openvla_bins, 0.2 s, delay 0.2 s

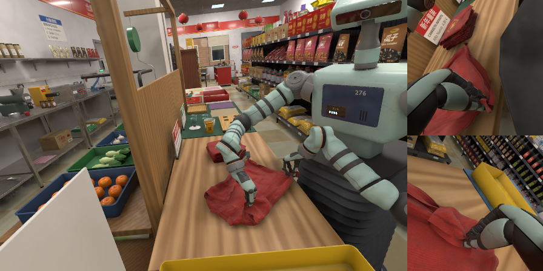R 158 230 663, 14 93 34, 36 27 -89, 0, tips 12 31 106, 16 44 106, 4 43 107. L 366 158 795, 15 93 32, 78 9 -62, 0, tips 11 -34 106, 21 -42 105, 4 -46 107. Base. Camera 1333, -10 -92 -37

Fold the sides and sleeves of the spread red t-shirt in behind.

123 120 129 125 129 125 0 128 128 128 128 128 128 128 127 128 125 122 129 125 129 126 0 128 127 128 128 128 128 128 128 128 128 128 128
